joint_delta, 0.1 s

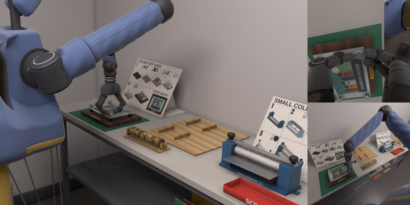R joints 114 7 -118 116 -58 12 33, 591 97 61, 0 0 -100, -95 30 0, 25, tips 0 -24 158, 15 23 160, -15 23 160. Torso joints 694. Camera -678 -1639 766, 64 71 -29, 74 -67 1

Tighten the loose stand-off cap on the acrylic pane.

R518490479501527507255501t500500500i500499501m500500500
